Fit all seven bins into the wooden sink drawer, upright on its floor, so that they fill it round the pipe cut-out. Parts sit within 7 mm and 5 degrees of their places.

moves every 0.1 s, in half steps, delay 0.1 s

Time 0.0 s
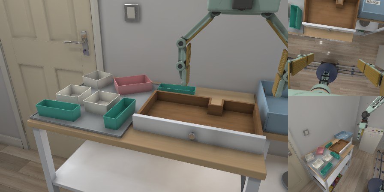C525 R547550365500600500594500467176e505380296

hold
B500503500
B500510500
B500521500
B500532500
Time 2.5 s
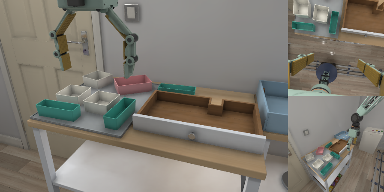C525 R468550393500600500594500467176e427380323

R494506525502502498460
R491514551502502498460
R486520571504504499460
R484524591507504497460
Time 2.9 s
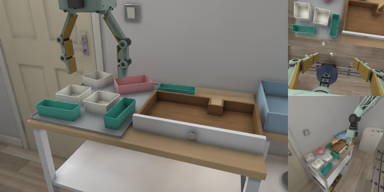C525 R467552401501600501594500466140e427381327

R480524598507504495460
R479526604509506496460
R481528606509506496467
R481526604511506496500
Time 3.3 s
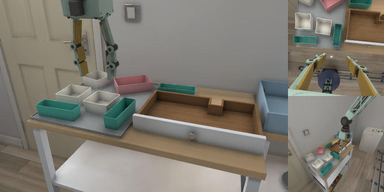C525 R463557422503600504592498462083e426388340

R481526604511504496500
R481528604511504496500
R479526604511504496500
R479526606511506496500
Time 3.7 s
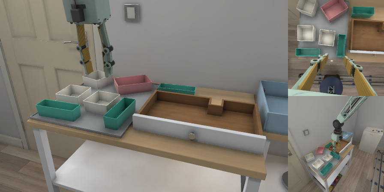C525 R459563443506599508591498458071e424397354

R481526606511506496500
R481528606513504497500
R481526604513504497500
R481526604513504497500
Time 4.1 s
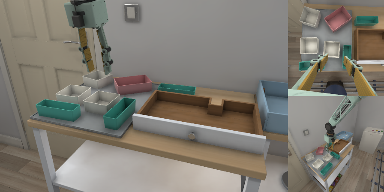C525 R455568465509599512589498455071e422407367

R481526606511506496500
R481526606511506496500
R481526606511504496500
R481528604511504494500
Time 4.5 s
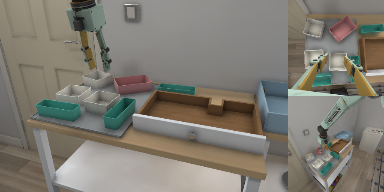C525 R451574488511598516587498451071e419420380

R481526606513506495500
R481526606513506495500
R483526607513504497500
R483526607513504497500
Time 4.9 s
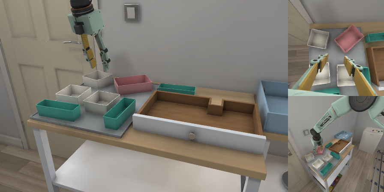C525 R447579509515597520585498447071e415434392

R483526605511504494500
R481526606511504494500
R481528604513504495500
R485528597513504495500
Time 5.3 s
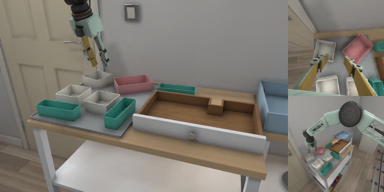C525 R442585531518596524583498444071e411453403

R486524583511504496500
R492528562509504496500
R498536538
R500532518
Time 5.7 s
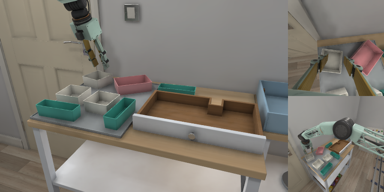C525 R440591546521594526581499441071e408473412

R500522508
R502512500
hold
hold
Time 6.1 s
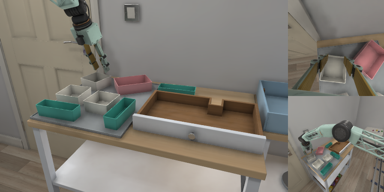C525 R440595548521594528581499442071e408478413

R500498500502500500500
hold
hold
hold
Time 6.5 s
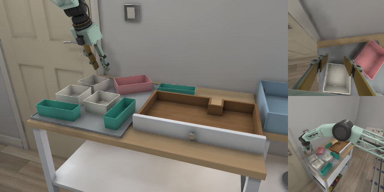C525 R440595548521593529581500442071e408477413

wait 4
R496498489498500502500
R493496474495498505500
R486492452490498508500
R481490436485498511500
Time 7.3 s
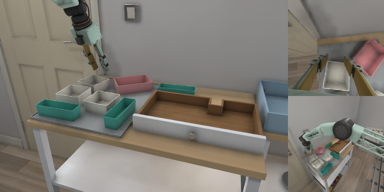C525 R439595544519594527582500442071e408474412

R479492436483498511500
R483496449484498509500
R489508467
R497512485493500505500
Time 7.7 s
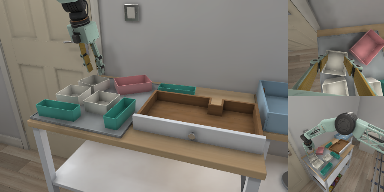C525 R435594533513597519582500443071e409465409

R501510496
hold
hold
hold
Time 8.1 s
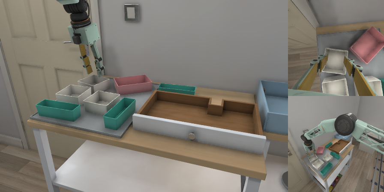C525 R435595532511598517582500443071e410467409

R500502498
hold
hold
R500508500
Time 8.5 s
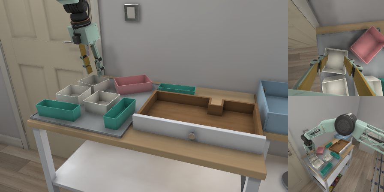C525 R435595531511598517582500443071e410467409

R500518500
R500530500
R500536500
R500530500
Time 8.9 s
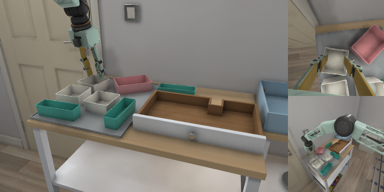C525 R435600531511598517582500443071e410469410

R498518500500500498524
R498506500
hold
R502502500
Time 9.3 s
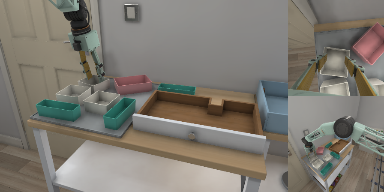C525 R434603531512598517582499443087e409471411

hold
hold
R500496500
R500488500
R500476500
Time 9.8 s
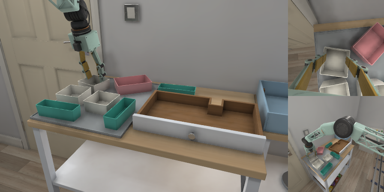C525 R435603531512598517582500443094e409471411

R500454500
R502434498
R511416494
R528416486
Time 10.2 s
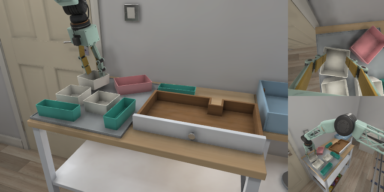C525 R435595531512598517582500443094e409466409

R559440472500498502500
R585472459500496502500
R599498452500496502500
R599500450500496500500
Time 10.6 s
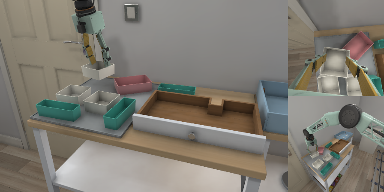C525 R446582526512598518583500445094e415455403

R599496450498496500500
R599498452498496500500
R601500453498496500500
R599498450498496500500
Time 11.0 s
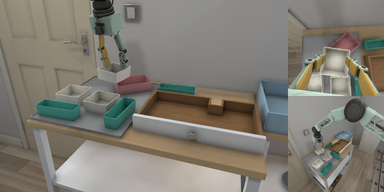C525 R467582516511598518585501447094e428449397

R599500452498496500500
R599500452498496500500
R599498452498496498500
R599498452500496498500
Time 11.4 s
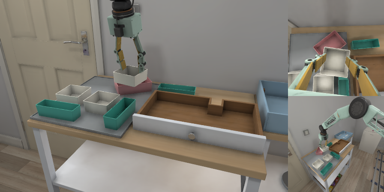C525 R488582505510598518587501450094e441447391

R599498452500496498500
R601498451498496500500
R599498452498496500500
R599500452498496500500
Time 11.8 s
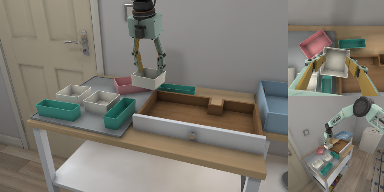C525 R508582495509598519588501453094e453445385

R599498452500496498500
R599500452500496498500
R599498452500496498500
R599498452498496498500
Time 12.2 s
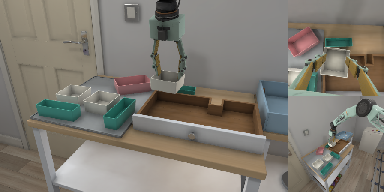C525 R529582485509598519590501457094e465447379

R599500452498496500500
R598500454500496498500
R599502452500496498500
R599498452500496498500
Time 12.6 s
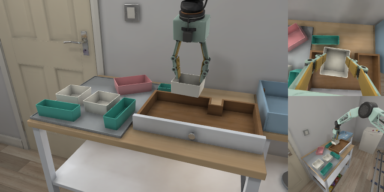C525 R550582475508598519592501460094e477451373

R601500453500496498500
R599500452500496498500
R599498452500496498500
R597500452500496498500
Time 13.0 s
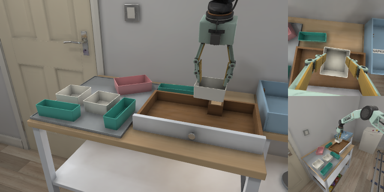C525 R571582464507598519593501463094e489458367

R590502456500496498500
R578502462
R559512474500498498500
R538524484
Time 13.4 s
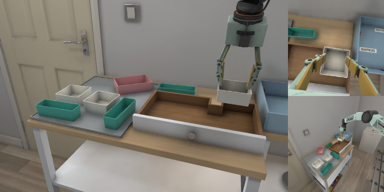C525 R590582455506598520594501466094e500467361

R518526492
R507520497
R500512500
hold
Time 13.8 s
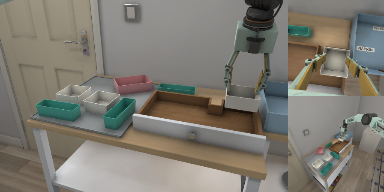C525 R595586453506598520594501467094e504473360

hold
hold
hold
hold
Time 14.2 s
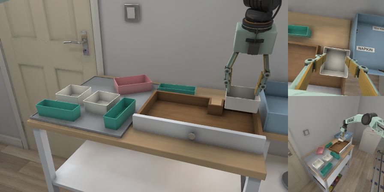C525 R595587453507598520594500466094e504472360

hold
R500508500
R498518498
R498532498
R500536498
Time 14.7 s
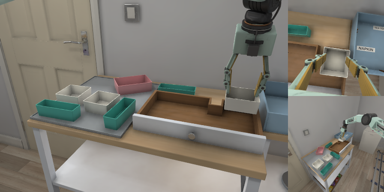C525 R595589452507598520594500466094e504473361

R500538500
R500538500
R500538500500500498500
R500538500
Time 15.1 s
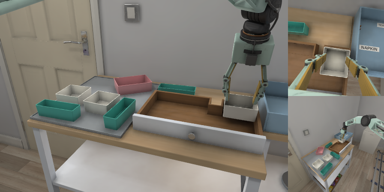C525 R595597452507598520594500466094e505477361

R500528500
R500518500
R500508500
hold
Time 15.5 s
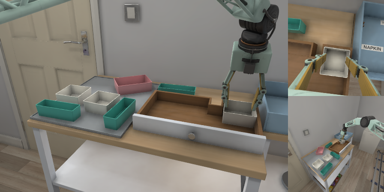C525 R595603452507598520594500466094e505480362

hold
R500500500500500500490
R500500500500500500490
R500500500500500500490
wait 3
R498502500500500500490
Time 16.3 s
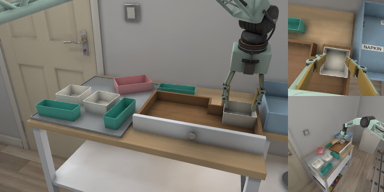C525 R595604452508598520594500466086e505480362

R498502500500500500486
R500500500
hold
hold
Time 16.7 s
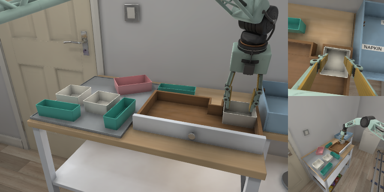C525 R595604452508598520594499466071e505480362

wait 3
R500488500
R498472500
R489446502
R476434505
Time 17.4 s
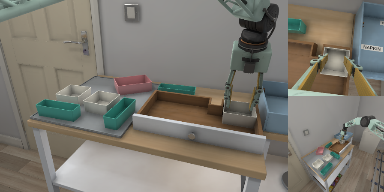C525 R595601452508598520594499466071e505478362

R443446510498500502500
R411472513495500503500
R394492517493500503500
R392496517493502503500
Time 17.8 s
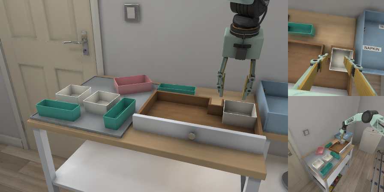C525 R584591454507598520594500466071e498464362

R392498515493502503500
R390498517493500505500
R389498519493500505500
R390500517493500505500
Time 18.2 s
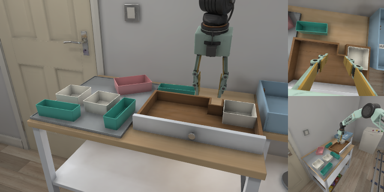C525 R561590458507598516594499465071e485451367

R390500517493502505500
R392500517
R392498517495500505500
R392498517495500505500
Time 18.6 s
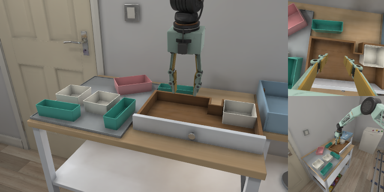C525 R537591461506599513593499464071e473443371

R391498519493500505500
R389500519493502505500
R390500517493502505500
R392498517495500505500
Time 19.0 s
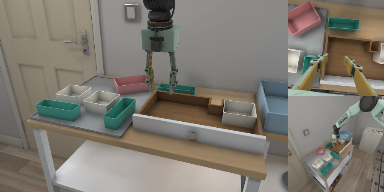C525 R514590465505599509593499463071e460437376

R392498517495500505500
R392500517495500505500
R390500517495502505500
R392498517495502505500
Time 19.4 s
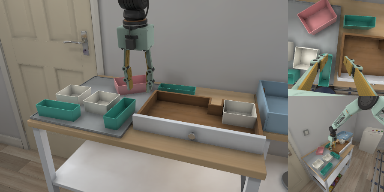C525 R491590469504600506593499463071e447433380

R390498517495500505500
R394500517495500505500
R400500517495500505500
R413504515
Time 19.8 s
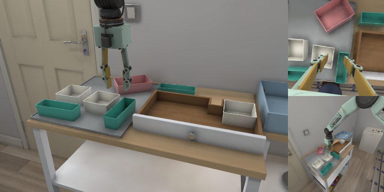C525 R468590473502600503593499462071e435431384

R434516510497500503500
R458526505
R481530502
R494522501
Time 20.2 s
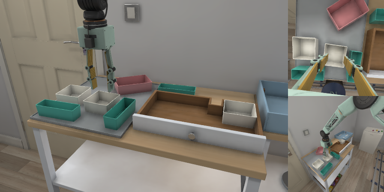C525 R454593475501600500592499462071e427433387

R500512500
R502504500500500502500
hold
R500500500
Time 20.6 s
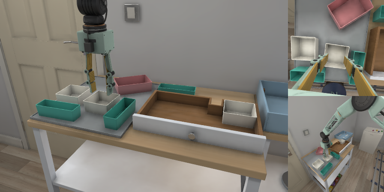C525 R453596475500600500592500462071e427435389

hold
hold
R500508500
R500518500
R500532500
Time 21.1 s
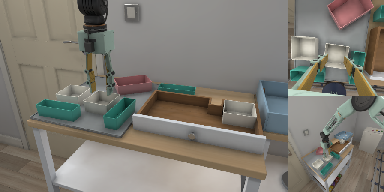C525 R453596475500600500592500462071e427435389

R500536500
R500530500
R500518500500502500524
R500508500
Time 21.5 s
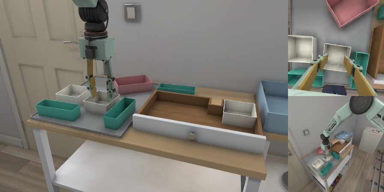C525 R453603475500600500592500462071e428439391

hold
hold
hold
hold
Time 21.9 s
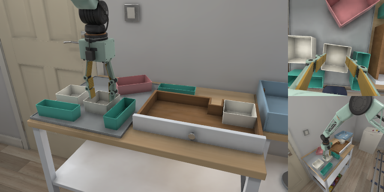C525 R453604475500600500592500461094e428440392

R500498500
R500490500
R500478500
R498456500
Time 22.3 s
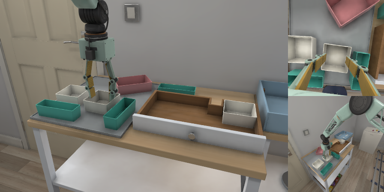C525 R453603475500600500592500461094e428439391

R500436498
R511416494
R529414490
R558440478500498500500
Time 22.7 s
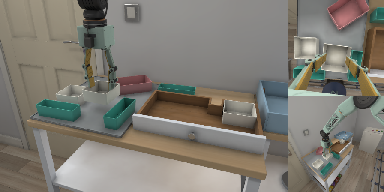C525 R454589474500600500592500461094e427432387

R585472466
R599494458
R601500459
R601500459
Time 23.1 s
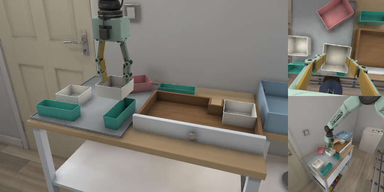C525 R472583467500600501592500462094e435427380

R601500459498498500500
R601498459
R601498461
R601500461
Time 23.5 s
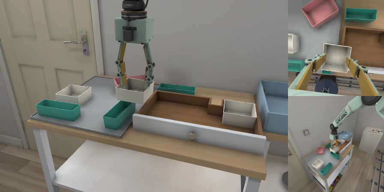C525 R493583459499600500593501463094e448428375

R601500459
R601500459501498496500
R601498461
R599498460
